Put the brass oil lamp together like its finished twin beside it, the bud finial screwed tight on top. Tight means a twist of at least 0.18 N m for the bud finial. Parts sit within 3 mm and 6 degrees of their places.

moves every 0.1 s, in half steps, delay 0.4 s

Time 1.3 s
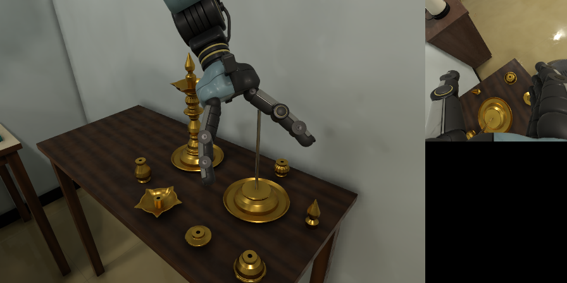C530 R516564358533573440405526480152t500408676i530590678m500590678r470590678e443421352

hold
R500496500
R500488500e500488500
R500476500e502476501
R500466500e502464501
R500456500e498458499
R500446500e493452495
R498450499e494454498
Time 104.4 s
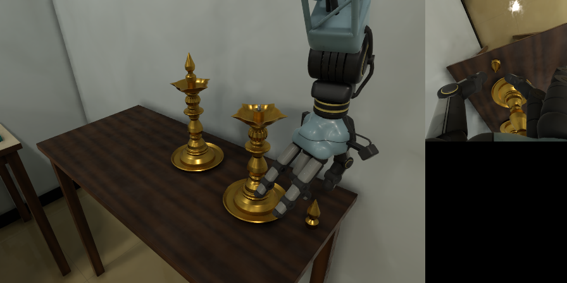C530 R552598374500600500409500458039t500468676i530622660m500530678r470625657e502443316

R500536500
R501522498498500499500
R501510498
hold
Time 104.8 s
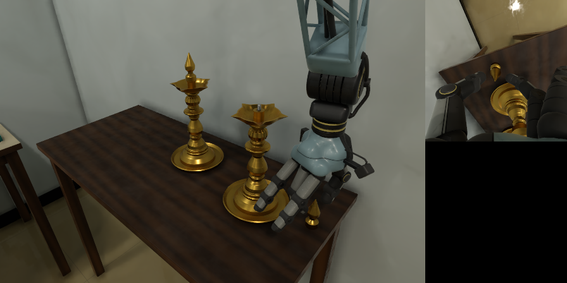C530 R552609374500600500409500458042t500466676i530622660m500531678r470625657e505451318

hold
R499500502t500501500i500503497m500499500
R499500504t500504500m500496500
Rm500495500
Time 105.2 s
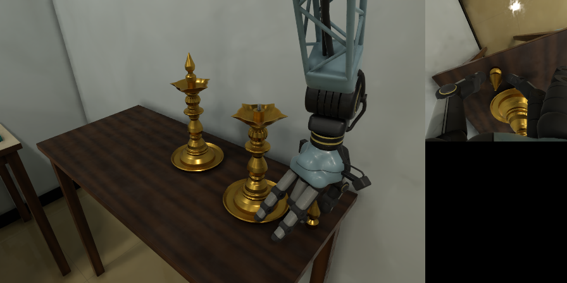C530 R552613373500600499409500458042t500466676i530622660m500531678r470625657e505454319

Rt500504500m500495500
Rt500504500m500495500
Rt500504500m500495500
Rt500504500m500495500
Rt500504500m500495500
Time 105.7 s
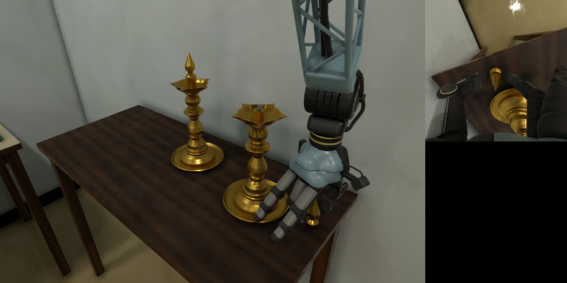C530 R552613374500600499409500458037t500468676i530621660m500528678r470625657e505454320

Rt500504500m500495500
Rt500502500i500503497m500496499
Rt500507497i500501499m500488495r500495505
Rt500513495i500497503m500479491r500493506
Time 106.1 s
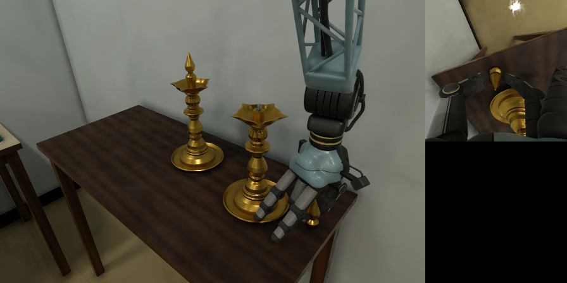C530 R552613374500600499409500458027t500472676i530621660m500523678r470625657e505454320

R500494500t500515494i500494505m500477490r500493506
R500486500t500515495i500492506r500492506
R498474499i500492506r500492506
R499460497i500494504r500492506
R501438492500498500500i500495503m500477491r500492505
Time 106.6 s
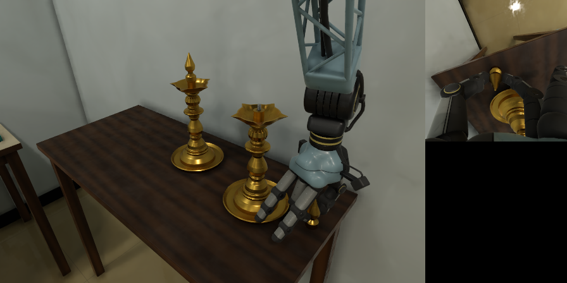C530 R552613374500600499409500458022t500475675i530618663m500520678r470619662e505453319

R500418489i500496503r500492505e483444467
R500404489500496500500i500495503r500492505
R497398492i500495503r500492505
R495396496500494500500i500498501r500493504
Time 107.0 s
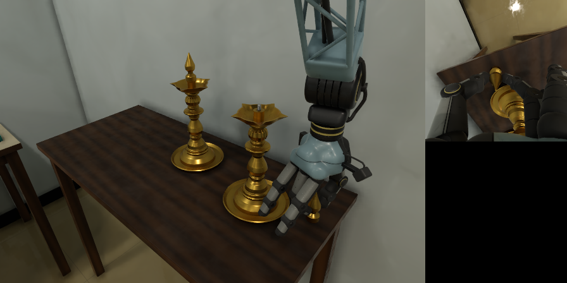C530 R552604373500600499410500457022t500475675i530609669m500520678r470610668e503447317

R492396499499492502500i500498501r500496502
R488396502499492502500
R484398509501494503500i500497501r500498500
R475402514500494500500
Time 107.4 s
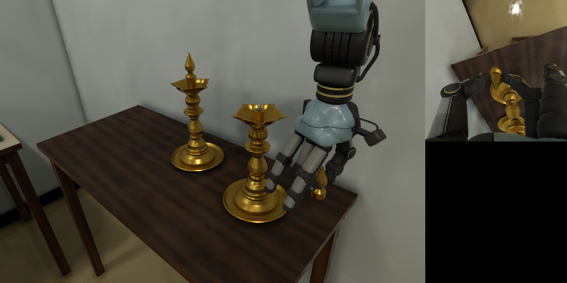C530 R551586372501600499411500455022t500475675i530604672m500520678r470602673e499435312

R470404521500492500500i500497501r500497501
R460410529499492502500i500496502r500497501
R451418537499492502500i500495502
R443430546501492503500
